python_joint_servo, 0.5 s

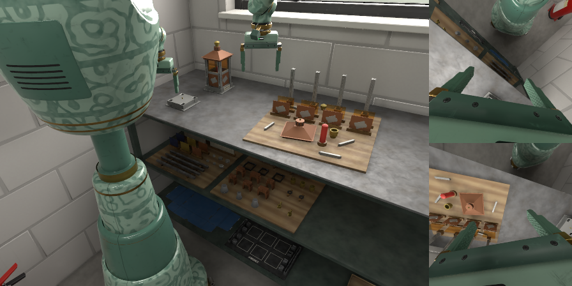R joints -56 118 12 104 111 -48 40, 351 -450 1150, 0 0 -100, 0 100 0, 110. L joints 33 -6 -63 78 69 -122 106, 342 -68 1067, 0 0 -100, 0 100 0, 110. Torso joints 628. Base. Camera -690 -448 1497, 83 15 -54, 14 -99 -6
right.servo_j([-0.976, 2.068, 0.214, 1.809, 1.931, -0.840, 0.699])
right.gripper.move(0.110)
left.servo_j([0.582, -0.098, -1.093, 1.364, 1.201, -2.128, 1.842])
left.gripper.move(0.110)
torso.move(0.628)
base.move(0.000, 0.000, 0.000)

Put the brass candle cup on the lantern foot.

right.servo_j([-0.966, 2.065, 0.207, 1.820, 1.921, -0.839, 0.709])
left.servo_j([0.578, -0.094, -1.094, 1.377, 1.203, -2.134, 1.848])
base.move(0.048, -0.060, 0.114)
